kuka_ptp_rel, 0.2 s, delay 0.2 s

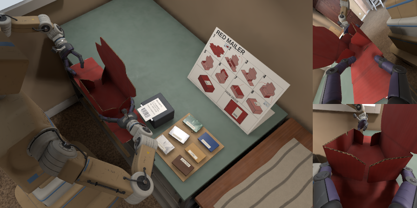R joints 40 51 -63 99 -26 27 131, 391 -103 795, 16 96 -24, 99 -16 1, 126, tips 0 -81 141, 0 85 137. L joints 78 47 -98 70 -42 63 71, 410 196 808, -17 -92 -36, -63 38 -68, 45, tips 0 31 146, 0 -30 146. Torso joints 386. Base. Camera -7 -754 1985, 39 37 -84, 69 -73 0

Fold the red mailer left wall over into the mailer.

L: PTP_REL {A1 2.31, A2 5.04, A3 -3.70, A4 4.38, A5 3.27, A6 -1.86, A7 -14.37}
L: GRIP(44.8)
